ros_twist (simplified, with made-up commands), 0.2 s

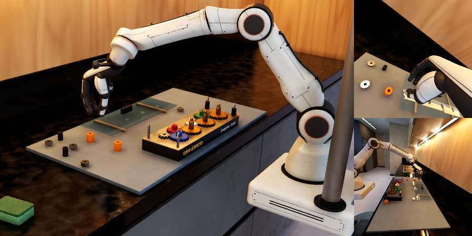R 771 206 111, -1 -1 -100, 98 -19 -1, 23, tips 22 44 177, 34 89 178, 9 89 178, -14 57 94, -30 55 85. Base. Camera -362 1471 736, 50 -79 -36, -83 -55 5

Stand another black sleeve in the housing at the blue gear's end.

twist: {linear: {x: 0.139, y: 0.247, z: -0.045}, angular: {x: -0.01, y: 0.00, z: 0.39}}
gripper: {position: 0.023}
thumb: {thumb_x: 0.000, thumb_y: 0.000, thumb_z: 0.000}
index: {index_x: 0.000, index_y: 0.000, index_z: 0.000}
middle: {middle_x: 0.000, middle_y: 0.000, middle_z: 0.000}
ring: {ring_x: 0.000, ring_y: 0.000, ring_z: 0.000}
little: {little_x: 0.000, little_y: 0.000, little_z: 0.000}
cmd_vel: {linear: {x: 0.000, y: 0.000}, angular: {z: 0.00}}
